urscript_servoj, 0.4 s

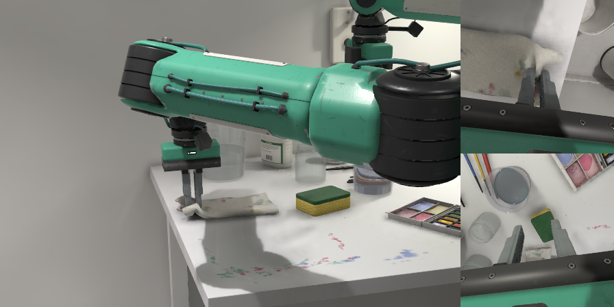R joints 99 1 -90 56 98 -94 -39, 701 53 205, 0 1 -100, -100 -6 -1, 40. L joints 95 41 -114 63 104 -74 16, 727 405 25, -2 -1 -100, 5 100 -1, 8. Torso joints 505. Camera -698 634 516, 94 -20 -26, -22 -98 -3
servoj([1.7360, 0.0258, -1.5761, 0.9742, 1.7074, -1.6469, -0.6729]) # right
rq_move(163) # right
servoj([1.6624, 0.7237, -1.9851, 1.0942, 1.8161, -1.2996, 0.2709]) # left
rq_move(236) # left
set_torso([0.505])

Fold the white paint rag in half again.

servoj([1.7354, 0.0275, -1.5763, 0.9774, 1.7069, -1.6458, -0.6714]) # right
servoj([1.7282, 0.6930, -1.9842, 1.1633, 1.8280, -1.3435, 0.3645]) # left
rq_move(240) # left
set_torso([0.506])
